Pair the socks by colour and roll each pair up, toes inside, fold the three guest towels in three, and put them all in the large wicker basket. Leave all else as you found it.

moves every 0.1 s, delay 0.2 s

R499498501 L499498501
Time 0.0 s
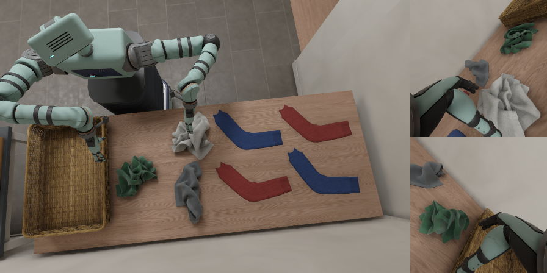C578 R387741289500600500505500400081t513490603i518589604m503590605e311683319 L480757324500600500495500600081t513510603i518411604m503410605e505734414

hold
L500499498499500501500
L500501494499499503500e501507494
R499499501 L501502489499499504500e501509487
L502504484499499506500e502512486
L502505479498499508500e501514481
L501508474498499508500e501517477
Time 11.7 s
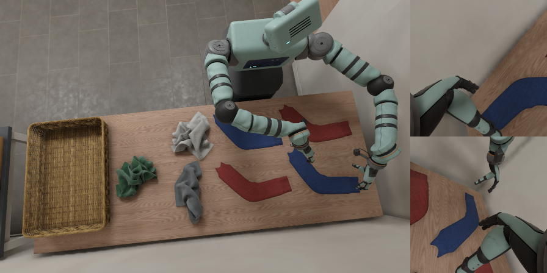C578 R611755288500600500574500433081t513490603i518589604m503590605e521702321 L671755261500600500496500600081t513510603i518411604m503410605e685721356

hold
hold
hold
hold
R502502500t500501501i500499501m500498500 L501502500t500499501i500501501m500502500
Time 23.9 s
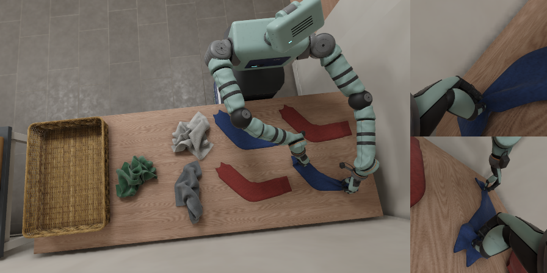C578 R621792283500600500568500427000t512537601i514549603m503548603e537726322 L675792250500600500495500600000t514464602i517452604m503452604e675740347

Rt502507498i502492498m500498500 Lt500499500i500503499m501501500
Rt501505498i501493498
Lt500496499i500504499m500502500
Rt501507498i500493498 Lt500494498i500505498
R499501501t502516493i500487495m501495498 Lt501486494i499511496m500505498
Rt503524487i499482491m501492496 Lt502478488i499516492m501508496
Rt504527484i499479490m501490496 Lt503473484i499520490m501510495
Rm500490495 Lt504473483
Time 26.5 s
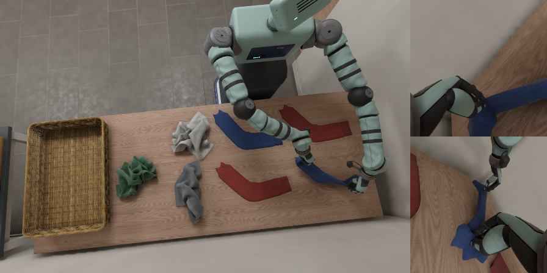C578 R621779283500600500568500427000t514536602i518548605m502546604e539714329 L676778250500600500495500600000t513462602i519453605m503456603e662725345

Li497523487m501510495
hold
hold
hold
hold
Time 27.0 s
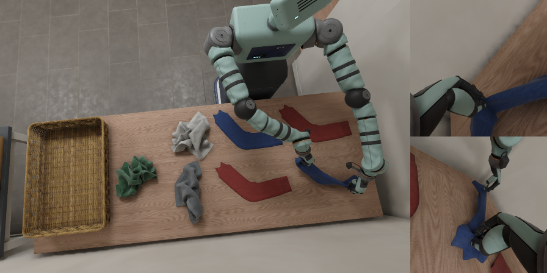C578 R621779283500600500568500426000t514536602i518548605m502546604e539714329 L676779250500600500495500600000t514462603i519453605m507456604e661725345

hold
hold
L498497504
hold
hold
hold
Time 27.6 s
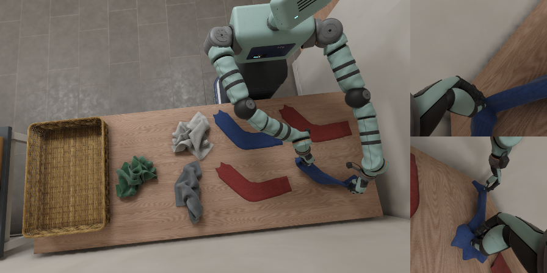C578 R621779283500600500568500426000t514536602i518548605m502546604e539714329 L676779250500600500495500600000t514462603i519453605m507456604e662725345

hold
R492495504 L491494506
R484491508500499500500 L484490510
R477487511 L477486514
R471485513500499500500 L471483517500499501500
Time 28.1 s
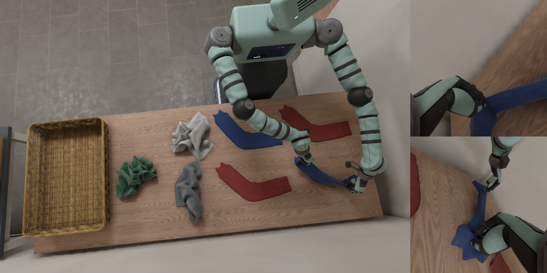C578 R618778284500600500568500427000t514536602i518548605m502546604e535712327 L673778251500600500495500600000t514462603i519453605m507456604e667725348

R468484514 L468483518
R467485514500499500500e467482496 L468484517500499500500
R467487514 L469486516500499500500
R468488514501499500500 L469488516
R468490514 L468490517500499501500
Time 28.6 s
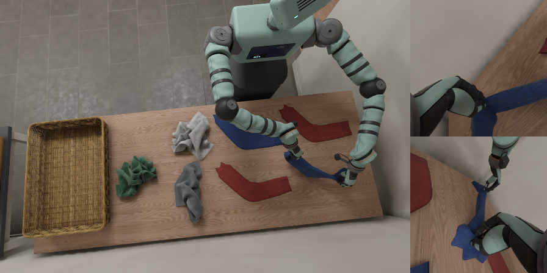C578 R601771291500600499569499428000t514536602i518548605m502545604e516701324 L656770259500600499493501600000t514462603i519453605m507456604e677721354

R467493514501499501500 L468492517
R466496514 L467495516501499500500
R465498514501499500500 L467497516
R464499513500498500500 L465498516500499500500
R462499513 L463498516
